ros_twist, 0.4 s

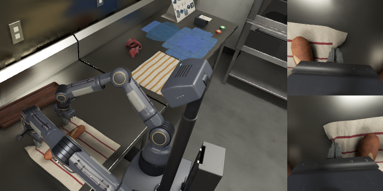R 593 -188 15, 0 0 -100, -97 26 0, 2. L 642 -4 15, 0 0 -100, 96 -27 0, 5. Base. Camera 5 654 1160, 15 -73 -67, -94 -31 12

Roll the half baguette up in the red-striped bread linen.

right_twist: {linear: {x: -0.081, y: 0.022, z: 0.099}, angular: {x: -0.01, y: 0.03, z: -0.02}}
right_gripper: {position: 0.002}
left_twist: {linear: {x: -0.077, y: 0.023, z: 0.099}, angular: {x: 0.00, y: 0.01, z: 0.00}}
left_gripper: {position: 0.000}
cmd_vel: {linear: {x: 0.000, y: 0.000}, angular: {z: 0.000}}
